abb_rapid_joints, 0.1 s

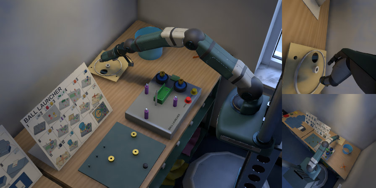R joints 3 53 70 7 -51, 828 -52 922, 35 -49 -80, 81 59 -1, 30, tips 15 16 124, 15 78 125, 6 44 75. Torso joints 602. Base. Camera 52 1210 2249, 28 -62 -74, -91 -42 0
MoveAbsJ [2.6,53.1,69.7,7.4,-51.5], vmax, fine, tool0;
g_MoveTo 29.7;
Set_thumb [15.2,16.0,124.4];
Set_index [15.3,77.7,125.4];
Set_middle [6.1,43.7,74.7];
Set_torso [602.3];
Set_base [0.0,0.0,0.0];

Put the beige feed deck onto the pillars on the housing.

MoveAbsJ [2.9,56.5,66.1,7.1,-51.6], vmax, fine, tool0;
g_MoveTo 30.0;
Set_thumb [15.3,15.8,124.4];
Set_index [15.3,77.9,125.4];
Set_middle [6.1,43.7,75.0];
Set_base [0.1,0.0,0.0];
